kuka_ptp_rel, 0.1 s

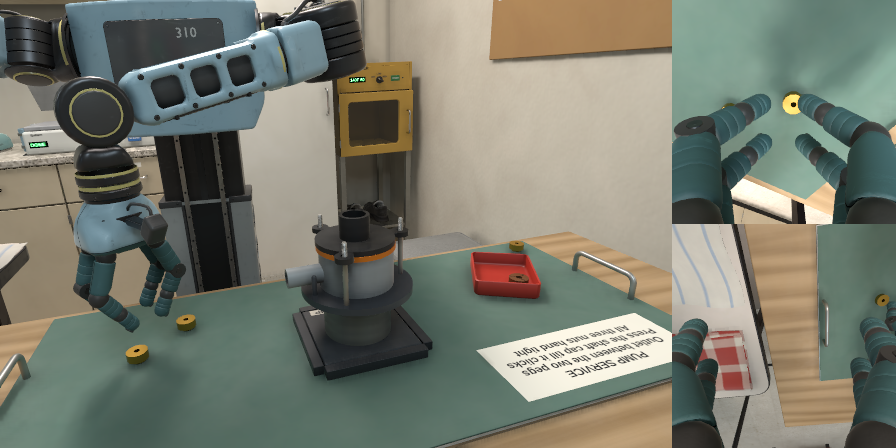R joints 111 54 -102 103 -77 93 138, 471 -235 242, 0 0 -100, 0 100 0, 112, tips 19 -66 131, 19 66 131, -19 66 131, -19 -66 131. L joints 87 8 -102 74 -89 78 16, 490 -15 77, -1 1 -100, 64 -77 -1, 19, tips 19 18 131, 19 -18 131, -19 -18 131, -19 18 131. Torso joints 744. Base. Camera 966 146 322, -93 15 -33, 17 98 -4

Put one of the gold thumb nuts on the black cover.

L: PTP_REL {A1 -0.64, A2 -0.41, A3 -0.31, A4 -0.72, A5 -0.34, A6 -0.52, A7 -0.18}
L: GRIP(19.6)
